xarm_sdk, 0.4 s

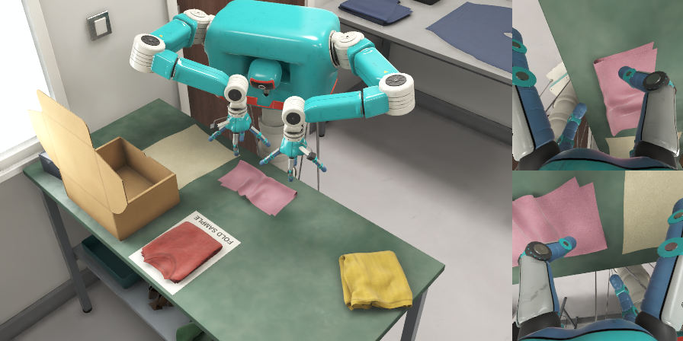R 325 -16 100, 0 0 -100, -99 -16 0, 63, tips 0 -43 123, 96 0 109, 0 34 123, -96 0 108. L 394 189 103, 1 0 -100, 99 15 1, 60, tips 0 42 123, 96 0 109, 0 -31 123, -96 0 108. Base. Camera 1713 574 1257, -71 -27 -64, -34 94 -3
right.set_servo_cartesian([324.9, -15.7, 100.4, -179.8, -0.3, -81.0])
right.set_gripper_position(427)
right.move_thumb(0.0, -43.1, 123.2)
right.move_index(96.0, 0.0, 108.7)
right.move_middle(0.0, 33.7, 123.5)
right.move_ring(-95.9, 0.0, 108.4)
left.set_servo_cartesian([394.0, 188.6, 102.6, 179.4, 0.3, 98.7])
left.set_gripper_position(407)
left.move_thumb(0.0, 42.4, 123.3)
left.move_index(95.8, 0.0, 108.6)
left.move_middle(0.0, -31.3, 123.3)
left.move_ring(-96.4, 0.0, 108.4)
base.move(0.0, 0.0, 0.0)

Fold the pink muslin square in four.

right.set_servo_cartesian([316.8, -14.2, 93.2, -179.7, 0.1, -88.3])
right.set_gripper_position(266)
right.move_thumb(0.0, -28.6, 123.3)
right.move_index(95.9, 0.0, 108.8)
right.move_middle(0.0, 23.6, 122.5)
right.move_ring(-96.5, 0.0, 108.6)
left.set_servo_cartesian([392.6, 190.4, 94.3, 179.5, 0.2, 91.6])
left.set_gripper_position(254)
left.move_thumb(0.0, 27.8, 123.4)
left.move_index(95.9, 0.0, 108.6)
left.move_middle(0.0, -21.9, 122.3)
left.move_ring(-95.6, 0.0, 109.1)
base.move(0.1, 0.0, 0.0)
